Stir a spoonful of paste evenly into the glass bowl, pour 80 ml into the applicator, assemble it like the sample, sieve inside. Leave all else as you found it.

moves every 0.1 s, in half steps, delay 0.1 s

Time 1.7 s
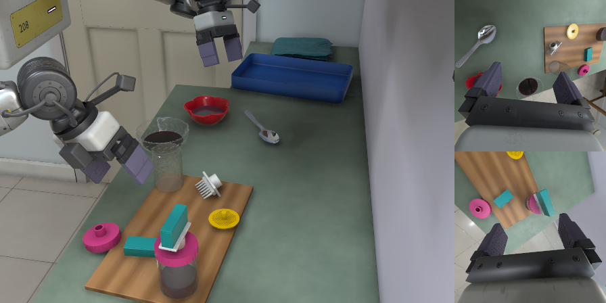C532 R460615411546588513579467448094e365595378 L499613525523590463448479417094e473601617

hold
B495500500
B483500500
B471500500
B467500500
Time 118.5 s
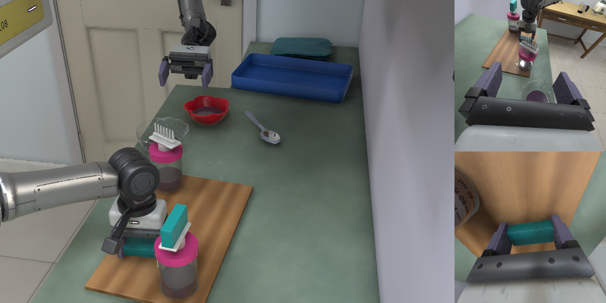C532 R460671428500600500401500511071e391606389 L474625525483526405402500518094e460573637

R509440519507480492500
R513428539515462486500
R520418558521446479500
R521416569525438474500
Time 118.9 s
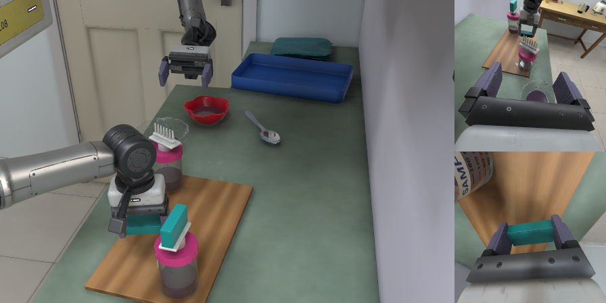C532 R462658433507599508400507493071e390602387 L474625525483526405402500518094e460573637

R519416575524432470500e507476492
R519414577524430463500
R516416578521430458500
R514418579520432454500
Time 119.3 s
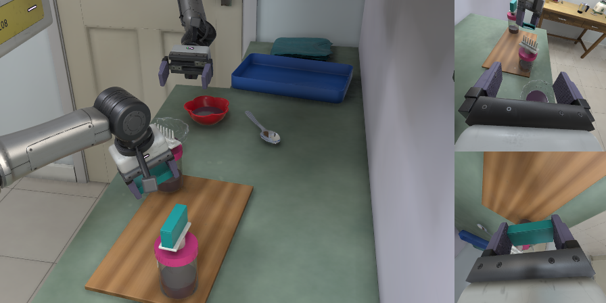C532 R466640448520593530419533452071e392598385 L474625525483526405402500518094e460573637

R511422581519434449500
R508428578519436445500
R507434575516438438500
R503440572513442435500
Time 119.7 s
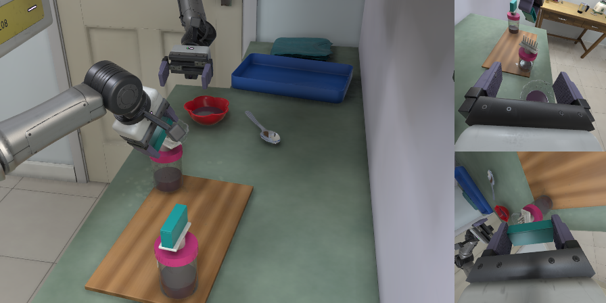C532 R468625465533578554466563430071e393597385 L474625525483526405402500518094e460573637

R501448565510448430500
R499458560509454428500
R499470554508462423500e486522504
R498482548507468421500e484524506
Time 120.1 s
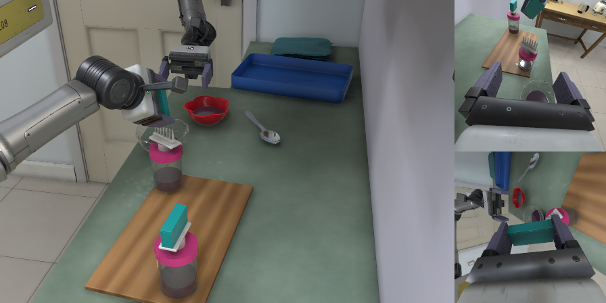C532 R469615478543554572526569433071e392601387 L474625525483526405402500518094e460573637

R497496537502476417500
R497510530498484416500
R496530522495492413500
R497544511494500417500
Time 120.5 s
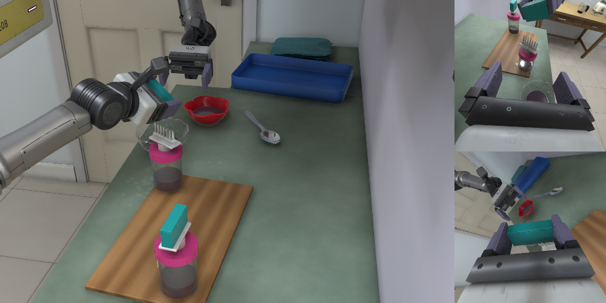C532 R468615486554524581570540441071e388607388 L474625525483526405402500518094e460573637

R498552501492508429500
R499548498491510445500
R501532498495506469500
R502512499498502487500
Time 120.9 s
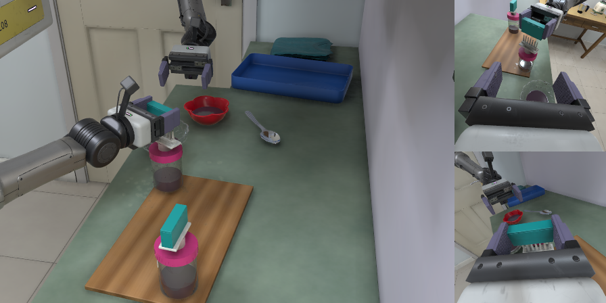C532 R467625486564501577577502436071e383613391 L474625525483526405402500518094e460573637

hold
R501498498
hold
hold
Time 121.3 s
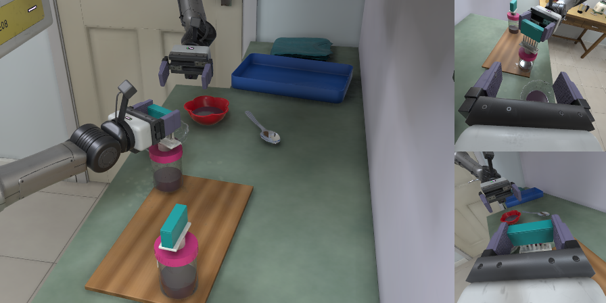C532 R468625486564500577577499436071e383613391 L474625525483526405402500518094e460573637

R498508499
R496516499501500496500
R494522498503500490500
R492520498507500485500
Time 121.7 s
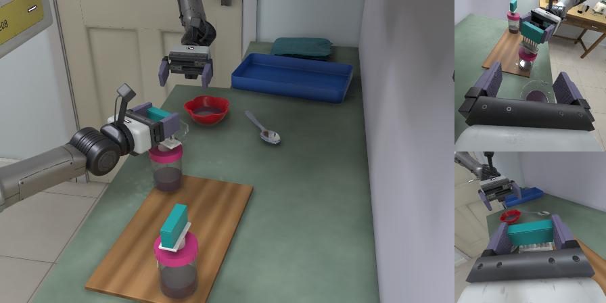C532 R467627486564498577577498436071e384613391 L474625525483526405402500518094e460573637

R492520498509498484500
R492518498509498484500
R496512499507498490500
R500508500504500495500
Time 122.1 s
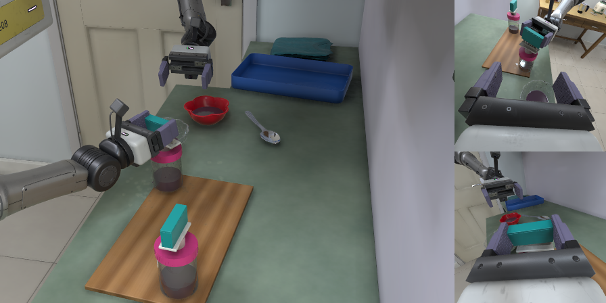C532 R466631485562486577577494437071e386612391 L474625525483526405402500518094e460573637

R506504502
R510506503
R510506503496500505500
R506506502493500510500
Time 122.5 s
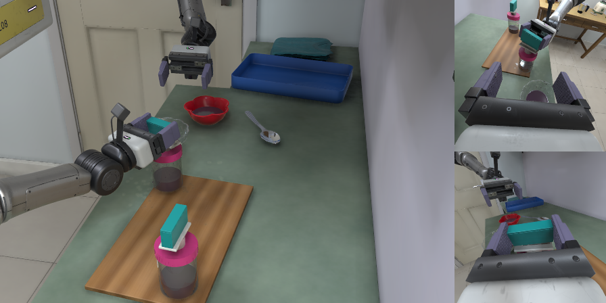C532 R467632486562485577577493437071e387613392 L474625525483526405402500518094e460573637

R502506499490500518500
R500508500490502520500
R498506499493502515500
hold
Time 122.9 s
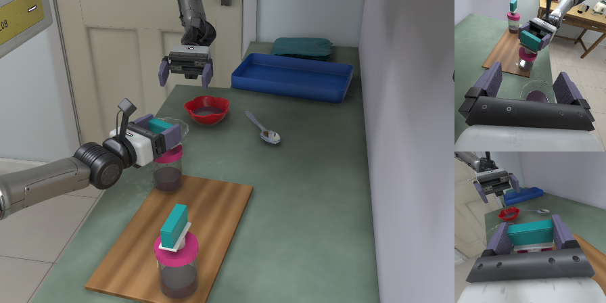C532 R467634486564498577577499436071e385613391 L474625525483526405402500518094e460573637

hold
hold
hold
R500504500499500504500
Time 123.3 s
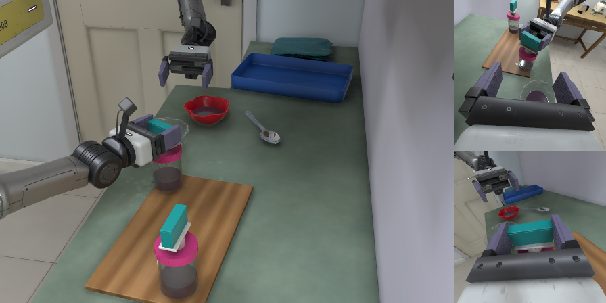C532 R467634486564499577577499436071e385613391 L474625525483526405402500518094e460573637

R500510500498500506500
R501514498498500506500
R499518498
R497518497
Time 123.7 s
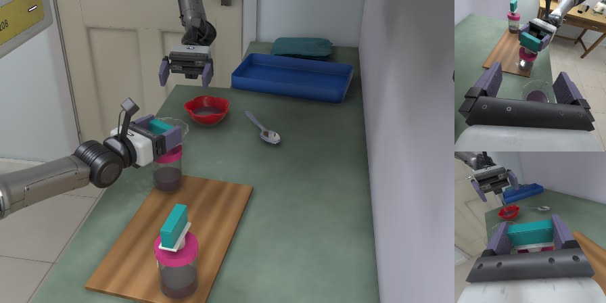C532 R468634486564500577577501436071e386613391 L474625525483526405402500518094e460573637

hold
hold
R497522497
R497526497
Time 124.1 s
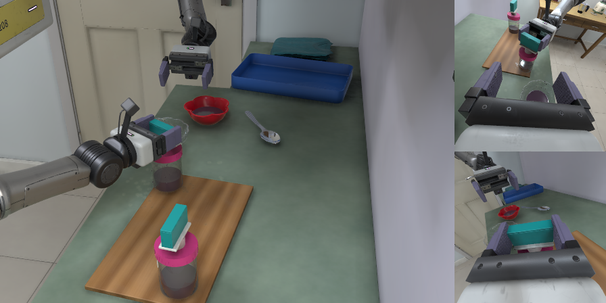C532 R468634486564500577577501436071e386613391 L474625525483526405402500518094e460573637

R497530497
R497532497
hold
hold
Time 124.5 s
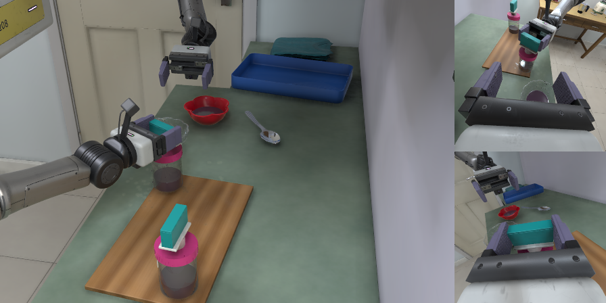C532 R468634486563500577577501437071e386613391 L474625525483526405402500518094e460573637

R497518497
R497504497497500503517
R497500497
hold
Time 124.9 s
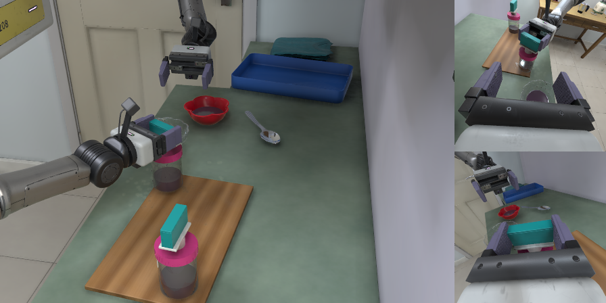C532 R468634486563501577577501437071e386613391 L474625525483526405402500518094e460573637

hold
hold
hold
R498500499
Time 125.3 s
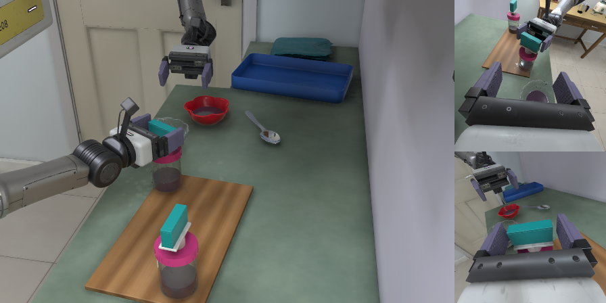C532 R467634486563501577577501437088e386612391 L474625525483526405402500518094e460573637

R489500488
R478500475
R470500462
R465496456
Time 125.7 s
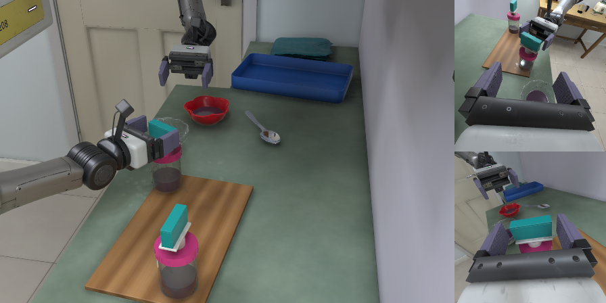C532 R464634482564502577577501436088e384610389 L474625525483526405402500518094e460573637

R461478451
R459458450
R465448456
R474450469
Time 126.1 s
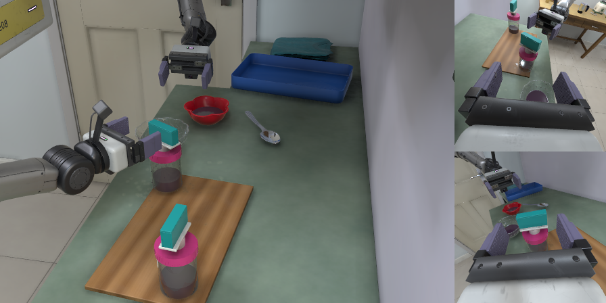C532 R456629472564502577577501436088e377599382 L474625525483526405402500518094e460573637

R488468486
R495488496
R500498500
hold
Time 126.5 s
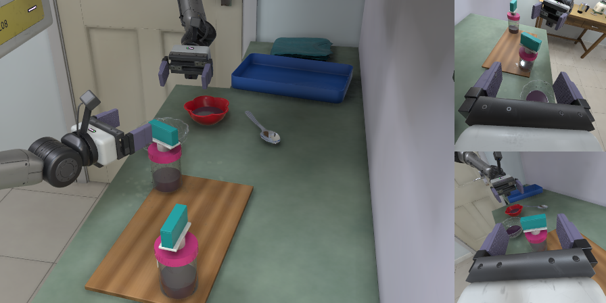C532 R454623469563502577577501436088e373592378 L474625525483526405402500518094e460573637

hold
hold
hold
hold
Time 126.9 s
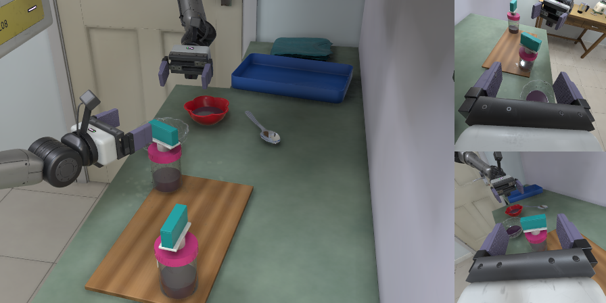C532 R454623469563502577577501437088e373592378 L474625525483526405402500518094e460573637

hold
hold
hold
hold
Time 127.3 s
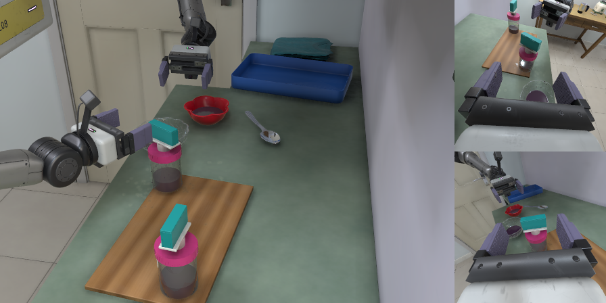C532 R454623469563502577577501437088e373592378 L474625525483526405402500518094e460573637

hold
hold
hold
hold
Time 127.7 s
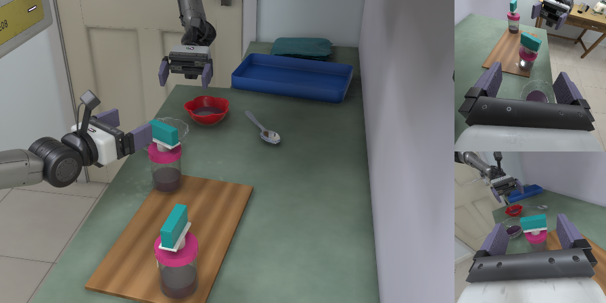C532 R454623469563502577577501437088e373592378 L474625525483526405402500518094e460573637

done
